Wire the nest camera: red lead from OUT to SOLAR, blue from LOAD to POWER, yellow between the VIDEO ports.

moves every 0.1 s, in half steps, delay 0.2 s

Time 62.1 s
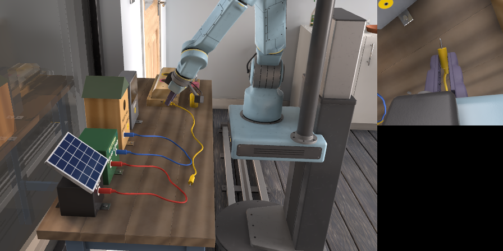C525 R478621558455588516533500594011e553512546

R464514493500474500500
R468510495498480501500
R483506495498488501500
R494502499
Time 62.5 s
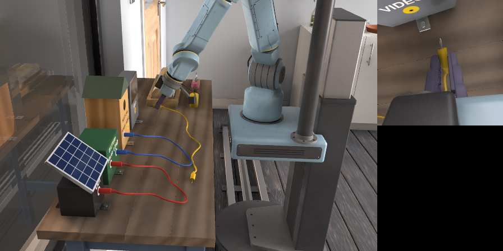C525 R470625556453588505509499600011e540511554

hold
hold
R490500487
R480500475500502497500
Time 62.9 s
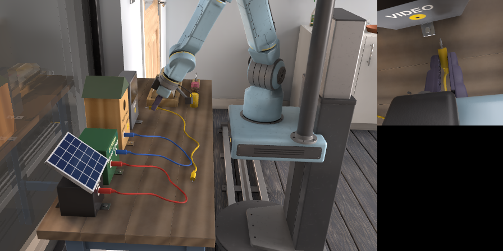C525 R468625556452588502504500600011e537511557

R476502473
R475500479
R479500489
R480500498
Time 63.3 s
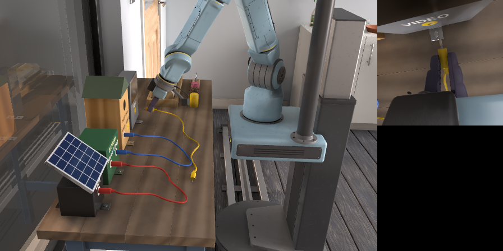C525 R464625551453588502505500600011e536513554

R486500501
R487500500
R487500500
R488500501501500502500
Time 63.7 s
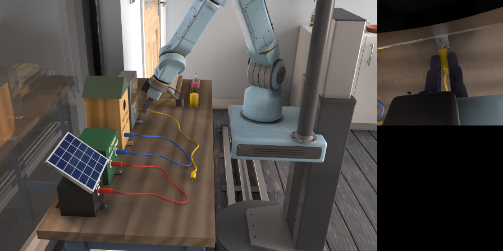C525 R460625550453588502505500600011e533514554

R488500501
R486500501
R484500502
R484500502
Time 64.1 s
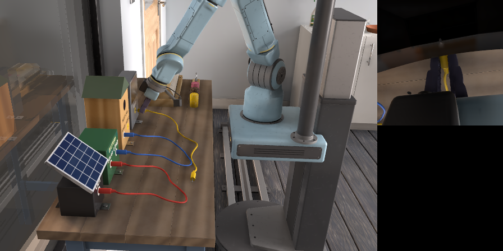C525 R458626550453588503504499600011e532515553

R481500502500500503500
R478500502
hold
hold
